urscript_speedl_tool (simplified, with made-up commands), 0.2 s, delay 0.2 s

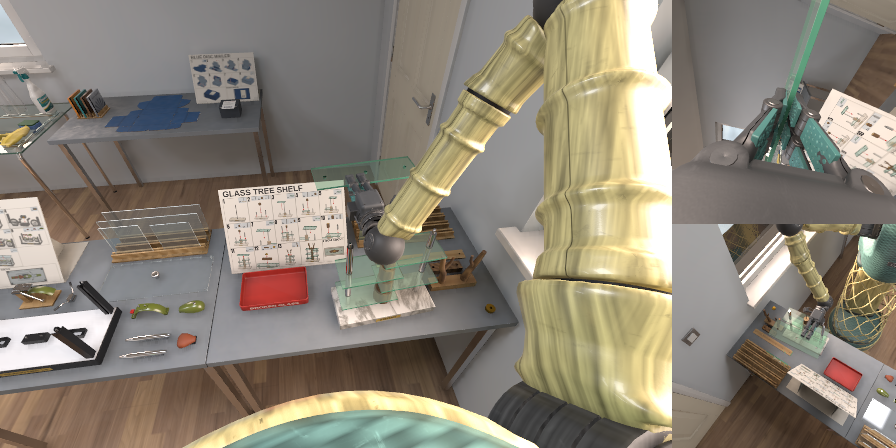R 53 497 660, -22 1 98, 0 100 -1, 6. Base. Head -23 45. Camera 893, 0 71 71, 100 0 0

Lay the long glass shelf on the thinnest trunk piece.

speedl(in_tool([0.001, 0.001, 0.001, 0.00, 0.00, 0.00]), a=5)
rq_move(255)
set_base([-0.142, 0.000, 0.00])
set_head([0.00, 0.00])
